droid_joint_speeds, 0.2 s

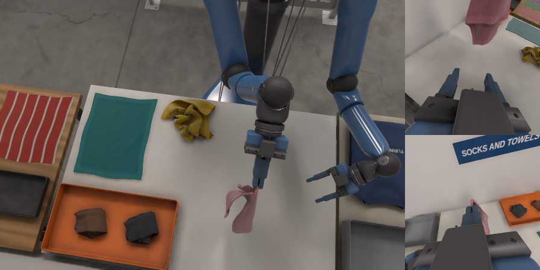R joints -26 43 106 -24 -93 14, 695 -15 1307, 86 -3 -51, -4 -100 0, 3. L joints 19 26 82 54 -94 -71, 642 217 1032, 37 -73 -58, -89 -45 0, 60. Torso joints 742. Base. Camera 833 -123 2039, -31 -6 -95, -14 99 -1

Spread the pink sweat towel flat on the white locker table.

[0.00, 0.03, 0.01, 0.00, -0.02, -0.01, 1.00, 0.02, 0.03, -0.12, 0.07, -0.04, -0.14, 0.36, 0.000, 0.000, 0.000, 0.00]
